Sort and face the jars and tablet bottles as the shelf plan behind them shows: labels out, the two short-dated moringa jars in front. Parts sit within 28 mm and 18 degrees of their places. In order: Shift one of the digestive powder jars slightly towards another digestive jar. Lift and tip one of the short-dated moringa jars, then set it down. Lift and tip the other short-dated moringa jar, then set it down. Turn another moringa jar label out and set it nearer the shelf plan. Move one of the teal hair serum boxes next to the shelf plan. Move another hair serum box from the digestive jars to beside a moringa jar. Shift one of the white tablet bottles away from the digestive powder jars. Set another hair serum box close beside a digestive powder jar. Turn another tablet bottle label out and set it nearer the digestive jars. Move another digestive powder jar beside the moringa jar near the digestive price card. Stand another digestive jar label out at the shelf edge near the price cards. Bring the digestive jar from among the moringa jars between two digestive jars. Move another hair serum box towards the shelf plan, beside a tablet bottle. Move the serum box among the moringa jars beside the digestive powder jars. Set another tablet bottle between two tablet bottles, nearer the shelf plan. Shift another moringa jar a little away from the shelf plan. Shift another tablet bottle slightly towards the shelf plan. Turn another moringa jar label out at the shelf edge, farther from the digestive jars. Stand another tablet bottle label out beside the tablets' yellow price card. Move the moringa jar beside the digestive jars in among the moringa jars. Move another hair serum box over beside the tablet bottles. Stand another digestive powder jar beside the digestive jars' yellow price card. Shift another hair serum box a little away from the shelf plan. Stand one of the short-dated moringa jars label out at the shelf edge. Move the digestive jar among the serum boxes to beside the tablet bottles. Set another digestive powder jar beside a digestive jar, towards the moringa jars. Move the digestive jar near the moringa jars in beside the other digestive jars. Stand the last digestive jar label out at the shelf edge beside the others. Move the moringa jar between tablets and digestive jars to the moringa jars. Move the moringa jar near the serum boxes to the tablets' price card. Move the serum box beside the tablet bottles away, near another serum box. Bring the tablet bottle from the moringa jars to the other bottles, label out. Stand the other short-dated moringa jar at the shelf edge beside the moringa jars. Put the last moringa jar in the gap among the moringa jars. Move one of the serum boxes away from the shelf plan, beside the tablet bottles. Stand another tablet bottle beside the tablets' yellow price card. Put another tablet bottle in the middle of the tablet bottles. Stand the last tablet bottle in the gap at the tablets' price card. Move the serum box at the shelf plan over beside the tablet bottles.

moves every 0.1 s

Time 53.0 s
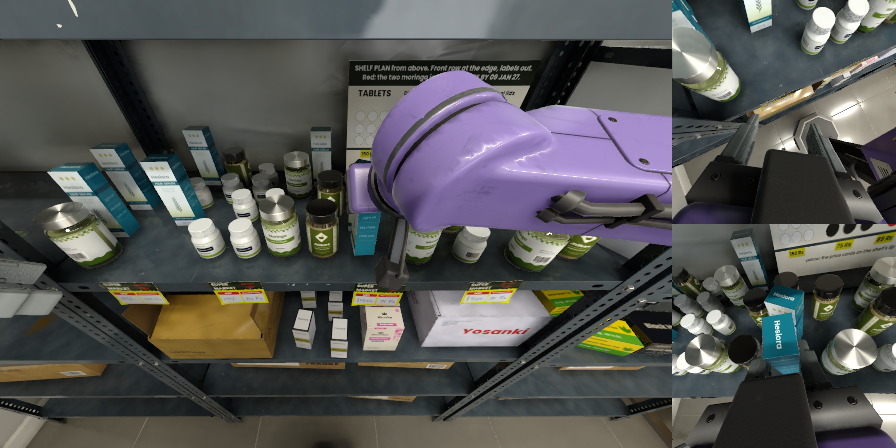C540 R512550325492564576599500511040e599524267 L402564294530584545583500444069e367587225 E500540

hold
L499500499
hold
hold
R502495498501500501500 L500500500
R506489496e506502498
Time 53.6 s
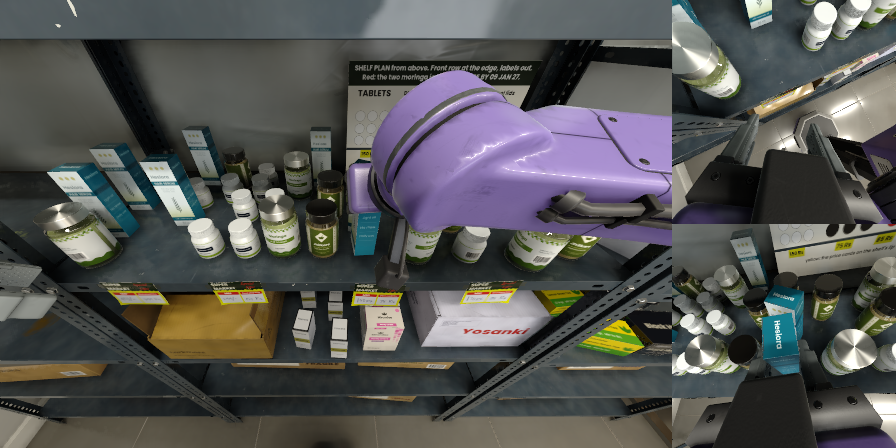C540 R513549325492564576599500511040e599524267 L401565293530585544582500443069e367587224 E500540

R513477493503500503500e513504492
R520466491504500504500e519506487
R526456489506500506500e523508481
R529451488507499506500e523509480
R528456490507500505500e520510482
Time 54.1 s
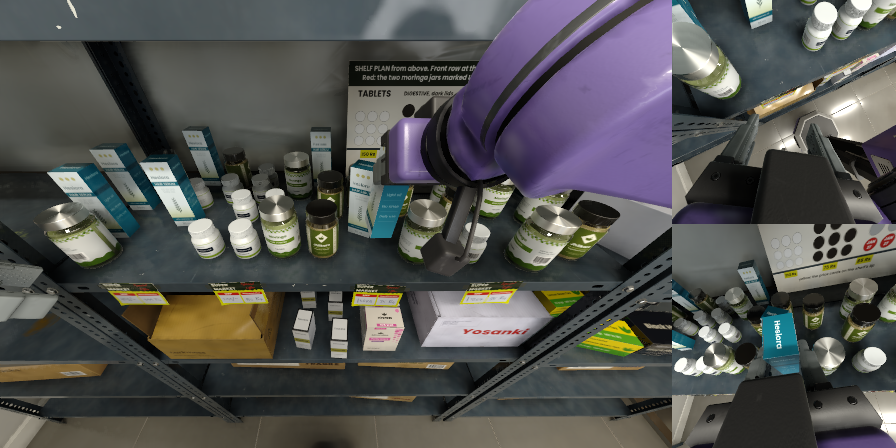C540 R521534321487558580599506511040e607527261 L401565293530585544582500443069e367587224 E500540

R527465493505500503500
R529478497504501501500
R535487499503502499500
R546495502503503497500
R555500504502504495500e525526489 L501500500
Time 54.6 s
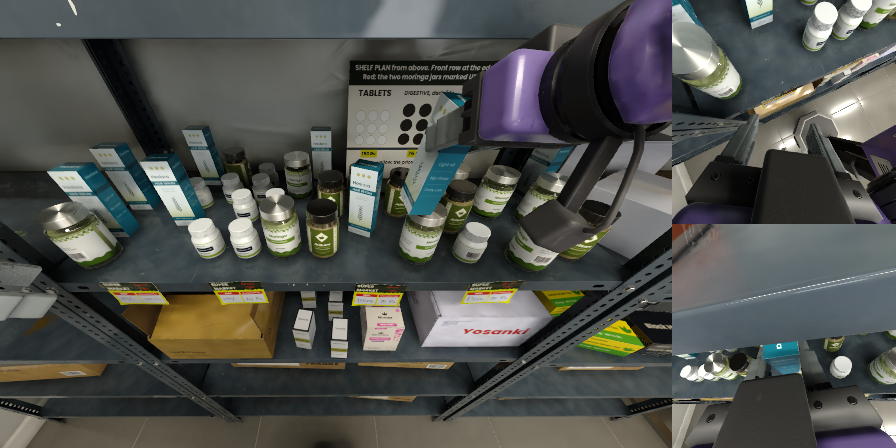C540 R536524319487553584599507511040e616533254 L401565293530585544582500443069e367587224 E500540

R556505507500504495500e523528491
R551510510497504495500e520527493 L502500501
R550517514495503495500e517527493 L504500504
R552522517494503494500e517529493 L508500508499500500500
R551523520494504495500e515528494 L516500516497500500500
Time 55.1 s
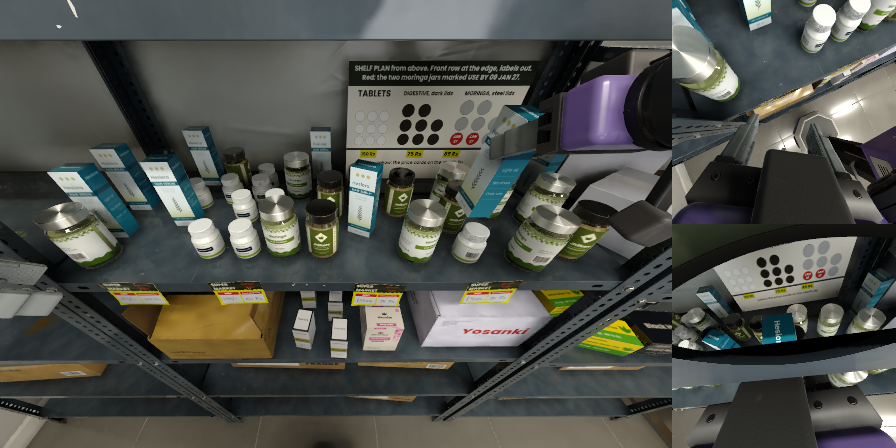C540 R560529325496556582600499506040e626546251 L403565294530585543582500443069e367586225 E500540

R546522521495504496500 L526500525495501500500
R538523523497503498500 L537500536494501499500
R529527524497502499500 L544501543493501499500
R521535526497501501500 L548501548493501498500
R517539525497501503500 L550501550493501498500
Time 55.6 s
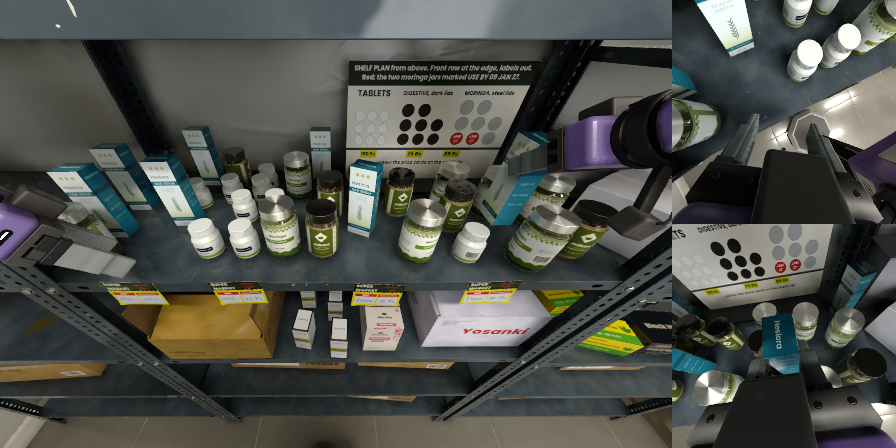C540 R576541335501562579600496502040e629556249 L418565310531589534582493443069e366571238 E500540

R513537522497501504500 L549499549494501498500
R510529517 L547499546495501498500e518464547
R506521509498500502500 L540498541496500499500e519471542
R502515503 L530499536496500500500e520477538
R499508499 L518500532497500502500e519482532
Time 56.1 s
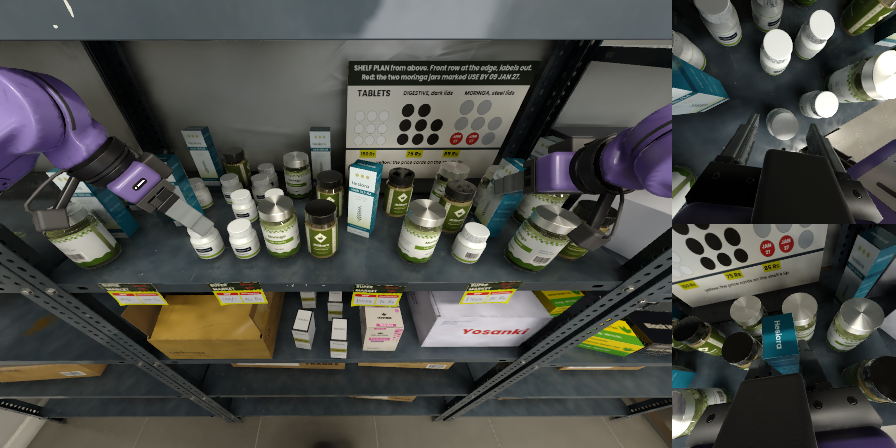C540 R581554342499565576600501501040e631562248 L437565330533591525581487443069e373555258 E500540

R498503498500500500517 L509503528497500504500
R499501499500500500500 L504504522498501505500
L502505515498501505500
L501502508
L500500503500500502500
